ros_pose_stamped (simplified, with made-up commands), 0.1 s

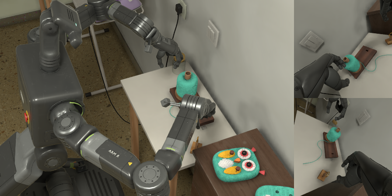R 509 -238 180, 11 -9 -99, 66 75 0, 17, tips 15 24 125, 15 69 126, 6 43 75, -10 40 66, -22 39 60. L 516 61 194, 1 1 -100, -95 32 0, 38, tips 15 -20 125, 24 -73 125, 6 -73 125, -10 -40 66, -22 -39 60. Base. Camera -33 -1079 1414, 25 62 -75, 93 -37 0
right_pose: {position: {x: 0.5091, y: -0.2378, z: 0.1804}, orientation: {x: 0.350, y: 0.934, z: -0.022, w: 0.065}}
right_gripper: {position: 0.0174}
right_thumb: {thumb_x: 0.0149, thumb_y: 0.0240, thumb_z: 0.1246}
right_index: {index_x: 0.0151, index_y: 0.0695, index_z: 0.1257}
right_middle: {middle_x: 0.0064, middle_y: 0.0434, middle_z: 0.0746}
right_ring: {ring_x: -0.0099, ring_y: 0.0400, ring_z: 0.0659}
right_little: {little_x: -0.0216, little_y: 0.0392, little_z: 0.0599}
left_pose: {position: {x: 0.5156, y: 0.0608, z: 0.1939}, orientation: {x: -0.581, y: 0.814, z: 0.002, w: 0.006}}
left_gripper: {position: 0.0380}
left_thumb: {thumb_x: 0.0146, thumb_y: -0.0204, thumb_z: 0.1246}
left_index: {index_x: 0.0237, index_y: -0.0732, index_z: 0.1255}
left_middle: {middle_x: 0.0060, middle_y: -0.0735, middle_z: 0.1253}
left_ring: {ring_x: -0.0097, ring_y: -0.0404, ring_z: 0.0659}
left_little: {little_x: -0.0217, little_y: -0.0387, little_z: 0.0597}
base: {forward: 0.0000, left: 0.0000, turn_left: 0.000}

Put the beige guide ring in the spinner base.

right_pose: {position: {x: 0.5079, y: -0.2372, z: 0.1316}, orientation: {x: 0.350, y: 0.934, z: -0.023, w: 0.064}}
right_gripper: {position: 0.0237}
right_thumb: {thumb_x: 0.0150, thumb_y: 0.0200, thumb_z: 0.1247}
right_index: {index_x: 0.0150, index_y: 0.0736, index_z: 0.1257}
right_middle: {middle_x: 0.0063, middle_y: 0.0434, middle_z: 0.0743}
right_ring: {ring_x: -0.0095, ring_y: 0.0401, ring_z: 0.0660}
right_little: {little_x: -0.0212, little_y: 0.0393, little_z: 0.0592}
left_pose: {position: {x: 0.4861, y: 0.0753, z: 0.1970}, orientation: {x: -0.641, y: 0.767, z: 0.006, w: 0.003}}
left_gripper: {position: 0.0383}
left_thumb: {thumb_x: 0.0148, thumb_y: -0.0212, thumb_z: 0.1246}
left_index: {index_x: 0.0234, index_y: -0.0737, index_z: 0.1255}
left_middle: {middle_x: 0.0065, middle_y: -0.0742, middle_z: 0.1253}
left_ring: {ring_x: -0.0098, ring_y: -0.0406, ring_z: 0.0652}
left_little: {little_x: -0.0215, little_y: -0.0387, little_z: 0.0598}
